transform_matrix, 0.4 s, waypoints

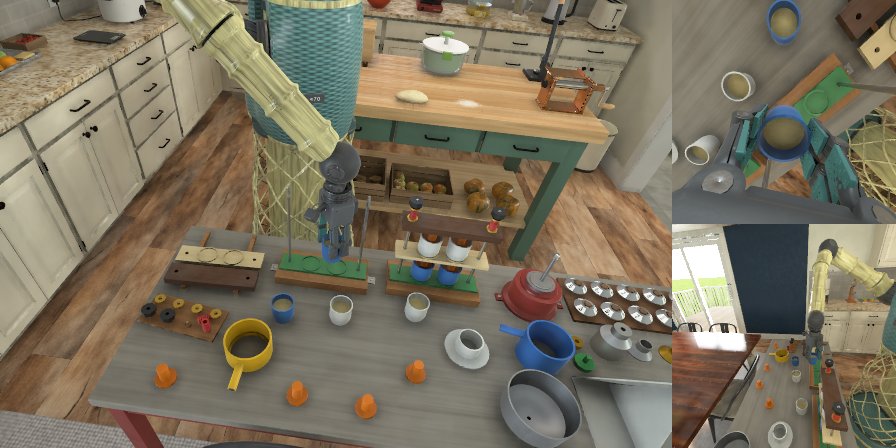R 672 -22 1005, 0 1 -100, -97 -23 0, 53. Camera 1343 -193 1674, -73 19 -66, 19 98 7
matrix: 0.231 -0.973 0.002 0.672 -0.973 -0.231 0.006 -0.022 -0.006 -0.003 -1.000 1.005; gripper: 0.053

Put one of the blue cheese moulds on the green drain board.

matrix: 0.231 -0.973 -0.005 0.639 -0.973 -0.231 0.006 0.000 -0.007 0.004 -1.000 0.949; gripper: 0.049
